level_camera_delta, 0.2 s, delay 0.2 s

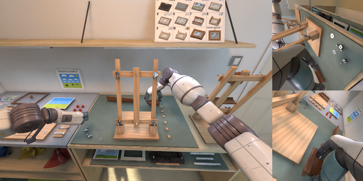R 138 509 701, 10 99 9, -99 10 7, 52, tips 21 21 153, 34 93 155, 9 93 154. L -329 444 479, -19 52 83, -97 -22 -9, 25, tips 21 -26 153, 22 -90 154, 9 -55 93. Base. Head 0 30. Camera 1444, 0 50 87, 100 0 0

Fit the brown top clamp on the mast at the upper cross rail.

R552465460525492479485t503535491i498480495m499483495 L500500500500500500499t500500500i500500500m500500500 B500500500
